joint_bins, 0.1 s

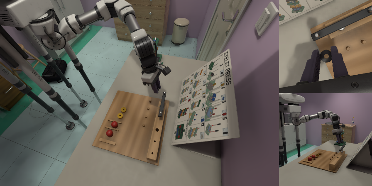R joints -42 104 93 100 90 72 -48, 812 -97 136, 30 -7 -95, -22 -97 0, 21. Torso joints 610. Base. Camera 852 -489 639, -19 56 -81, 97 26 -5

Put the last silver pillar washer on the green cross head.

117 130 126 133 127 130 123 1 128 128 128 128
